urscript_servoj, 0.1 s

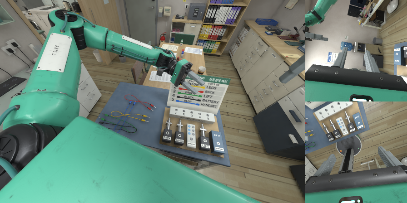R joints 145 51 -113 114 -51 97 -121, 437 -246 587, 0 0 -100, 0 -100 0, 110. L joints 108 37 -119 106 16 51 -18, 477 -16 451, -42 -90 -15, 2 15 -99, 44. Torso joints 833. Base. Head 24 52. Camera 124 30 746, 56 25 -79, 41 -91 0
servoj([2.5361, 0.8893, -1.9666, 1.9867, -0.8915, 1.6991, -2.1204]) # right
rq_move(0) # right
servoj([1.8772, 0.6387, -2.0752, 1.8469, 0.2720, 0.8826, -0.3135]) # left
rq_move(152) # left
set_torso([0.833])
set_base([0.000, 0.000, 0.0000])
set_head([0.4200, 0.9073])

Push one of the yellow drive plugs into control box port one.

servoj([2.5366, 0.8887, -1.9662, 1.9850, -0.8908, 1.7004, -2.1211]) # right
servoj([1.8197, 0.6676, -2.0394, 1.8396, 0.4512, 0.7509, -0.2050]) # left
set_head([0.4180, 0.9073])
